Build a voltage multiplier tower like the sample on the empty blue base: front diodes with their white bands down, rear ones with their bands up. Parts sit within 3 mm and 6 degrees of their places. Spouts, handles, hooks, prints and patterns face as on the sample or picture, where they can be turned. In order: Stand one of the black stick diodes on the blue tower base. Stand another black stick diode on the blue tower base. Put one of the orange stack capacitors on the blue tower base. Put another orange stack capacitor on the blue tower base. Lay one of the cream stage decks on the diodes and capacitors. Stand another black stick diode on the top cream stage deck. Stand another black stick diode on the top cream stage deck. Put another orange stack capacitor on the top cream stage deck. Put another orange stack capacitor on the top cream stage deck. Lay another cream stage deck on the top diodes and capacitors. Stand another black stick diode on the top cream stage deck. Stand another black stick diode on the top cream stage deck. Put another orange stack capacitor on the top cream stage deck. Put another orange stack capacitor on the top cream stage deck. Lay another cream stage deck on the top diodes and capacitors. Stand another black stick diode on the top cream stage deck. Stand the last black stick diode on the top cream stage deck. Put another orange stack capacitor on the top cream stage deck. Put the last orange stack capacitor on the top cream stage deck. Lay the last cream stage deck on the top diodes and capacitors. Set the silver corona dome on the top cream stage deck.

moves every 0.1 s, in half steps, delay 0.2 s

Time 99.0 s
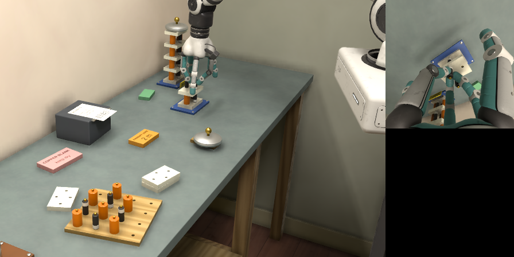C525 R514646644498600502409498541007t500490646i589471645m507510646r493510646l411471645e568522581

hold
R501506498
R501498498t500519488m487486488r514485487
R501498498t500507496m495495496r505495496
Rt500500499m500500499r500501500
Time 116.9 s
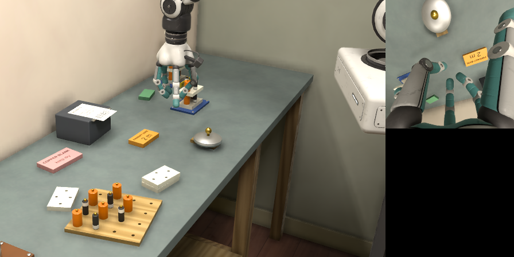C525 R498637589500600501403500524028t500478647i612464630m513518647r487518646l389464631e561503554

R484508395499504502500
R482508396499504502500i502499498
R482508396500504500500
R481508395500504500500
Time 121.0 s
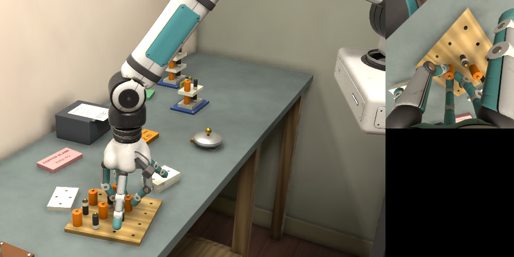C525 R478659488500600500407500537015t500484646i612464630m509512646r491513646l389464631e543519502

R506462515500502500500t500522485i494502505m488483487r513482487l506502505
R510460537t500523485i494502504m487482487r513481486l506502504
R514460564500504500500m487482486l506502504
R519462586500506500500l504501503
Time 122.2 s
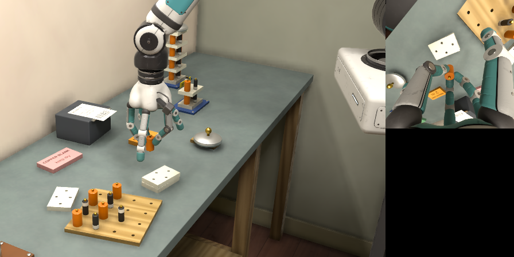C525 R487642531500600500410500545014t500485646i590471644m509512646r491513646l404469642e552502523

R523476603500506500500l504501502
R525478604501506498500
R523478603501506498500
R520476603502506501500l502501501
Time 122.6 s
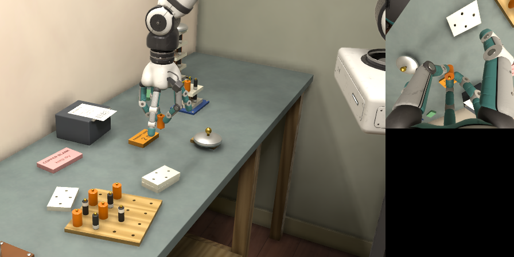C525 R492637553500600499412500548014t500485646i589471645m508512646r491513646l408470644e557499534

R523476603502504501500
R523478603500504500500
R523478603501506498500
R523478603501506498500
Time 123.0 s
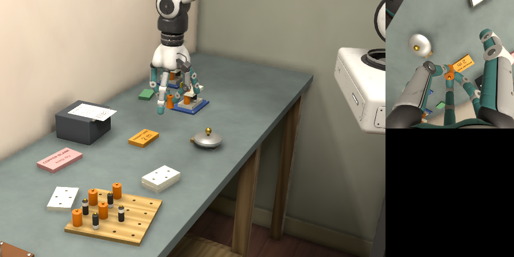C525 R497633576500600500414500551014t500485646i589471645m508512646r491513646l410471645e562497545

R524476601500506500500
R523476603502506501500
R522476602503506500500
R523478600
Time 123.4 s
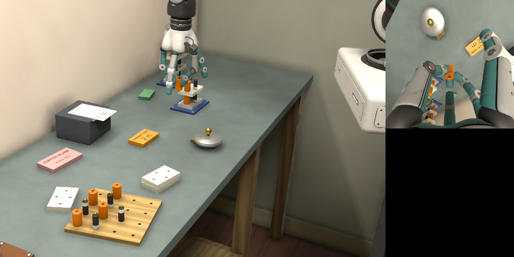C525 R502628598500600499416501555014t500485646i589471645m508512646r491513646l410471645e566499554

R523478600500504500500
R523478603500506500500
R523486603502506501500
R523496603502506501500
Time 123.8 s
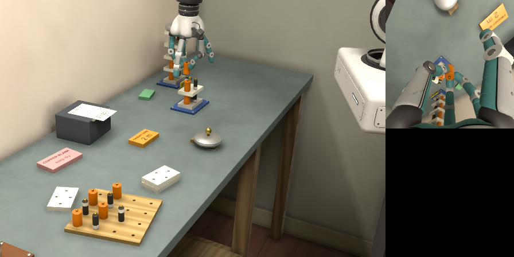C525 R507623621500600499418501558014t500485646i589471645m508512646r491513646l410471645e569502564

R523514597
R520534588501506498500
R516554568
R511570546502504501500
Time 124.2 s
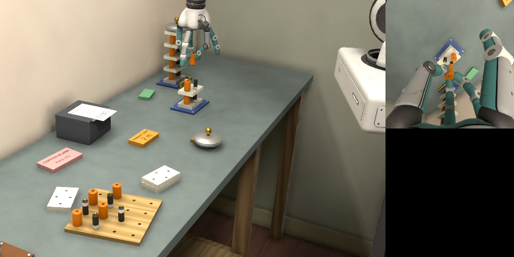C525 R512625643500600499421501561014t500485646i589471645m508512646r491513646l410471645e570511575

R508568522502504501500
R505550507
R502526501
R501508498
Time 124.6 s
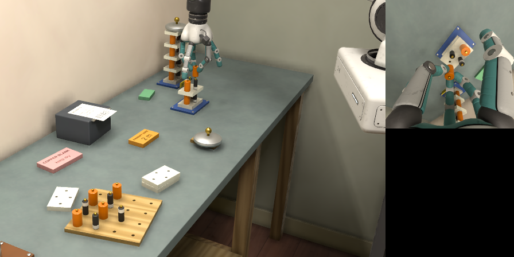C525 R514639652501600499423501563014t500485646i589471645m508512646r491513646l410471645e569525583

hold
hold
hold
hold
hold
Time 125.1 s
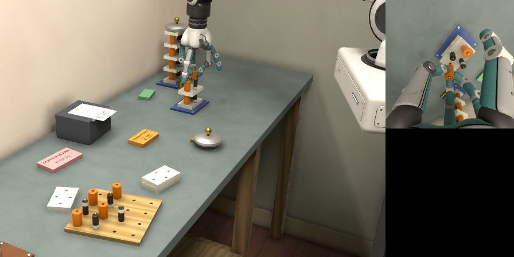C525 R514641652500600500423501563014t500485646i589471645m508512646r491513646l410471645e569527583

R501504496503502503500
R501510493
R501510493503500500500
R501510498
R501510498
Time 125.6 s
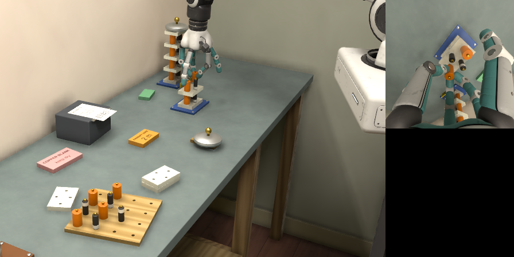C525 R513643652499600501423499564014t500485646i589471645m508512646r491513646l410471645e569527583

R503506500
R503504497
R503506497
R503508497
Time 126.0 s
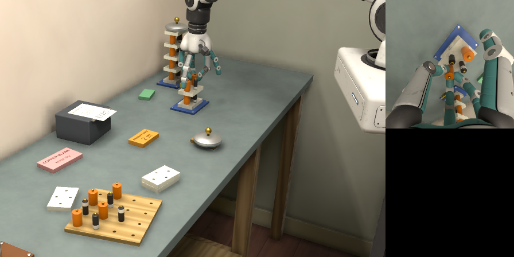C525 R513645652500600502423499564014t500485646i589471645m508512646r491513646l410471645e568528583

R503510497
R504514495
R504516495r514481485l501500500
R504516495
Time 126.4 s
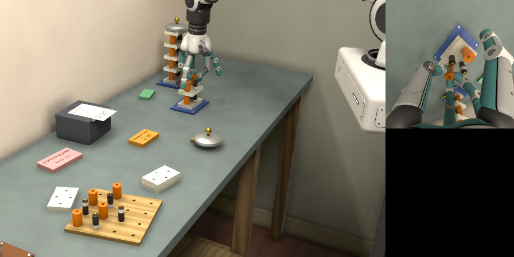C525 R513646652500600502423498564014t500485645i589471645m508512646r491512646l410471645e568529584

R504520495t499523484m488482487
R504522495
R507524495m487482486
R507526495
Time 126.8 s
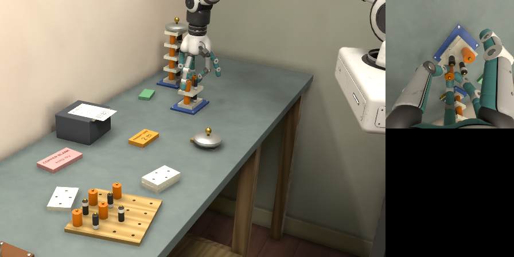C525 R513646652499600502423498564013t500485645i589471645m508512646r491513646l411471645e568529584

R505528494t500524483m486481485
R505528494r514480485
Rt500525482r514480484
Rm486480484
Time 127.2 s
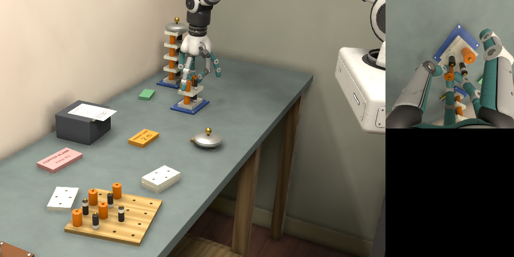C525 R513647652499600503423498564013t500485645i589471645m508512645r491512646l411471645e568529584

Rr515479484
R505524494
R504512495
R503500497t500520488m489485489r511484489
R501498498t500507497m496494497r504494497
R501498498t500500499m500500499r500500499
Rt500500499m500501500
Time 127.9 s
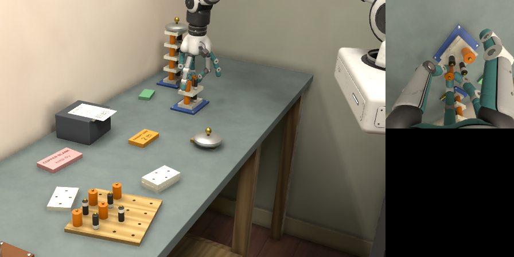C525 R513646652500600502423499564014t500485645i589471645m508512646r491513646l411471645e568529584

Rt500500499r500501499
Rm500501500
Rt500498500i502499499m502503500r498503500l498500499
Rt500497499
hold
Rt500499500i508498496m502502500l492497496
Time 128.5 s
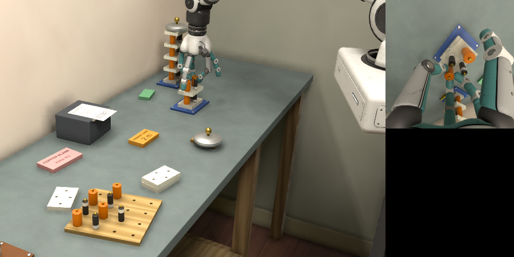C525 R513647652500600502423499564019t500482645i589471645m510514646r489515646l411471645e568529584

R503494497t500499501i515495492l488496493
R503482497t500498502i515495490m502502501r499501501l487496492
R501466496t500496502i512496491m502503501r498503501l488496491
R499456483t500493501i504499496m504506501r496506501l490496492
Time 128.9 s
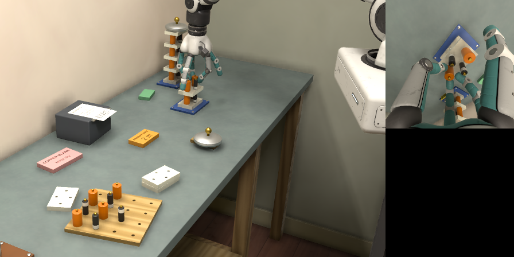C525 R513646652500600502423499564025t500480645i598468640m512516646r488517646l403469641e568529584

R496452465t500491500i504499497m506508500r494508500l492497494
R493464434t500489500m507509500r493509500
R489480410t500489500i504498496m507510500r493510500
R488494396t500489500i504498497m507510500r493510500l499500499
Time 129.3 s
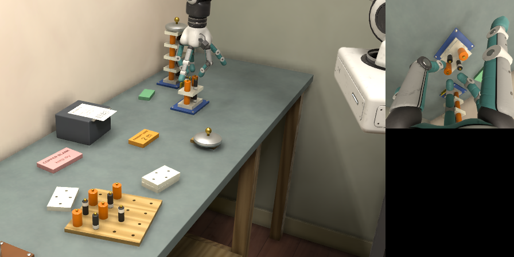C525 R513638648500600502423499564038t500472647i606466636m516522647r484522647l389464631e569521580

R487502395t500491500i504499497r494508500
R487508395t500495500m503505500
R487510395i503499497
R485512393497500500500m501501500
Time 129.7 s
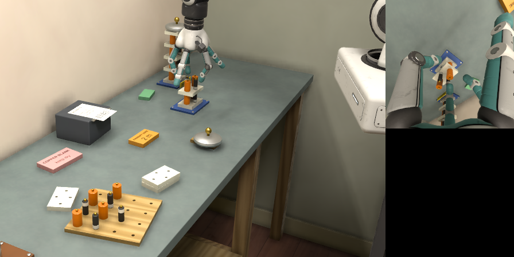C525 R509636627500600502423498564065t500459647i610464632m524533647r476533647l389464631e567510570

R485512393i503499497
R487514395
R487512395
R487512395i503499497
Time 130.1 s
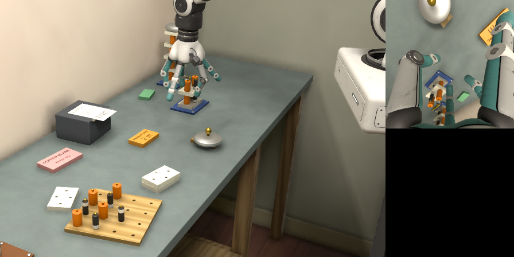C525 R506639604500600501423499564070t500457647i610464632m525535647r474535647l389464631e564505561

R487512395
R488514396
R488514396
R485512396
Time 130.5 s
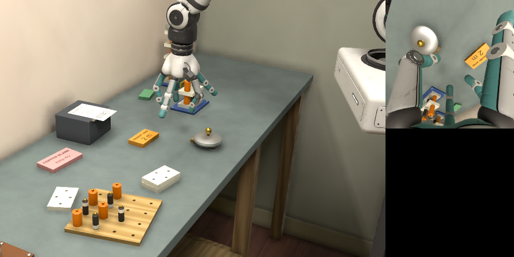C525 R502642581500600502423499564070t500457647i611464631m525535647r474535647l389464631e560501550

R485512396497498500500
R485514396
R487514395
R488514396
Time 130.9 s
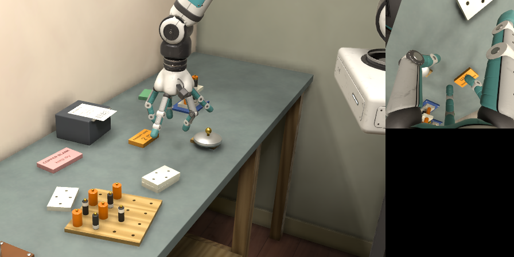C525 R499646559500600501423499563070t500457647i611464631m525535647r474535647l389464631e556501539

R488514399
R488516406
R489516420
R493516447
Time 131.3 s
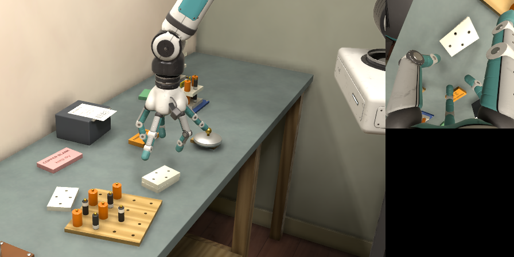C525 R495649536500600501423500563070t500457647i611464631m525535647r474535647l389464631e552502528

R498516472
R501510490
hold
hold
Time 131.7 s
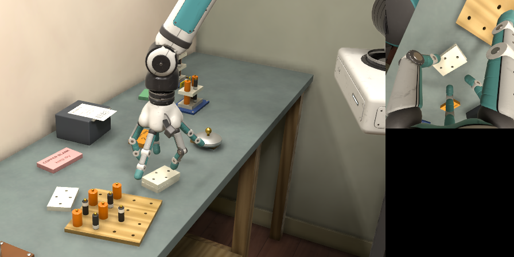C525 R493653523500600501423500563070t500457647i611464631m525535647r474535647l389464631e549505521

hold
hold
R502498504
R502498507
hold
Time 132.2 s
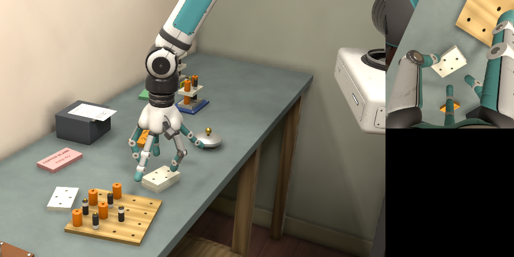C525 R493654522500600500422500563070t500457647i611464631m525535647r474535647l389464631e549506521

hold
hold
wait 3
R504510498
R505522497
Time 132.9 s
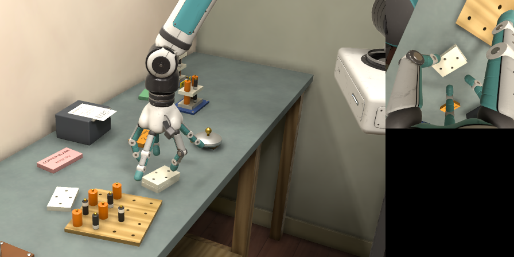C525 R493654523500600500422500563070t500457647i611464631m525535647r474535647l389464631e549506521

R504534498
R503536503
R503532503
R502520501
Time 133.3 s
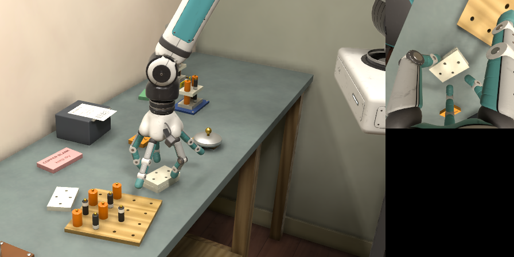C525 R493659522500600500423500563070t500457647i611464631m525535647r474535647l389464631e547509521

R502510501
hold
hold
Rt500502500i501499498m499499500r501499500
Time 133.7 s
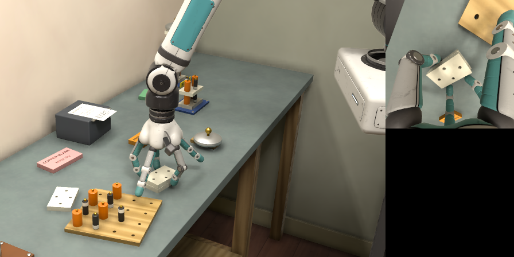C525 R493664523500600500422500563070t500457647i611464631m525535647r474535647l389464631e545513521

Rt500505500m497496500r503496500
Rt500505500r505493500
Rt500505500i503499497m497496500r503496500
Rt500505500m497496500r503496500
Rt500504500m497496500r502497500
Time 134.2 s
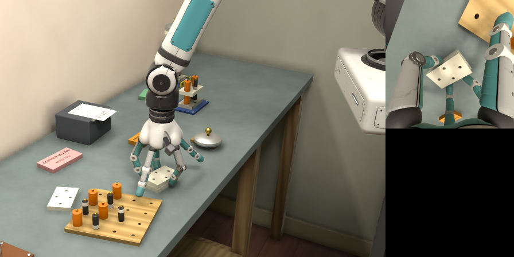C525 R493664523500600500422500563061t500462647i609464633m523532647r478531647l389464631e545513521

Rt500503499i503499497m499498499r502497499l499500499
Rt500506497i501500500m498496498r503495498l501500501
R502496501t500508496i497501503m496495497r505493497l505501504
R502482501t500508497i494502505l507502506
R503468505t500509497i494502505m496494498l507502505
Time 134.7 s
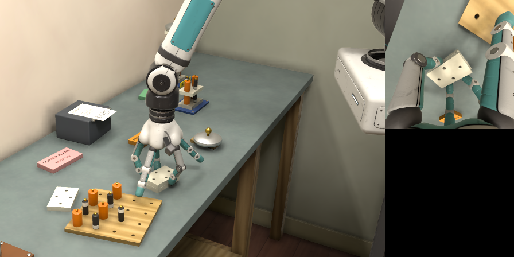C525 R493664523500600500422500563055t500464646i609464632m521529646r479529646l390464632e545513521

R505460528500498500500i494502505l506502505
R509458555500496500500i495502504r504493498l505502504
R510462581500494500500l506502504
R513466600500494500500l502501501
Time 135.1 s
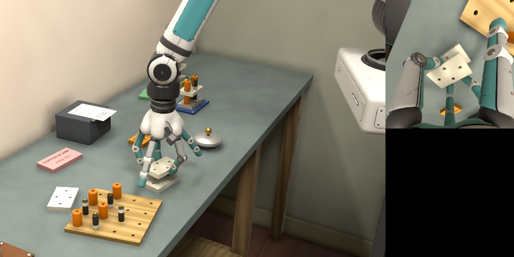C525 R494657526500600500422500562055t500465646i603466638m521529646r479529646l398467638e547509522

R515472607500494500500
R515474607500494500500m497494498l502501501
R516476608500496500500l505502503
R515476609500496500500
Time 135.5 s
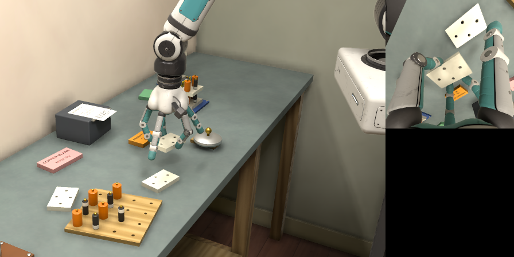C525 R497651548500600500419500559055t500465646i600467640m520529646r479529646l401468640e552504533

R514478608500494500500
R515478607501494498500l503501501
R515478607503494500500
R515478607502494501500
